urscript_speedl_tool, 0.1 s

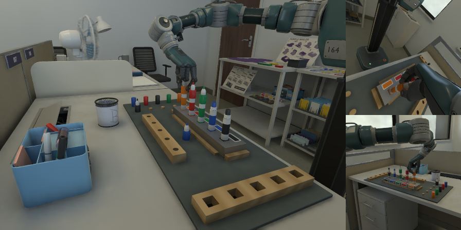R 48 173 742, 1 100 0, 81 0 -59, 13, tips 4 35 124, 22 59 123, 3 66 124, -10 40 66, -21 39 59. Base. Camera 304, 1 36 93, 100 -3 0

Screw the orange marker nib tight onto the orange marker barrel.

speedl(in_tool([0.008, 0.004, 0.000, -0.02, 0.03, 1.01]), a=5)
rq_move(255)
set_thumb([0.000, 0.000, 0.000])
set_index([0.000, 0.000, 0.000])
set_middle([0.000, 0.000, 0.000])
set_ring([0.000, 0.000, 0.000])
set_little([0.000, 0.000, 0.000])
set_base([0.000, 0.000, 0.00])
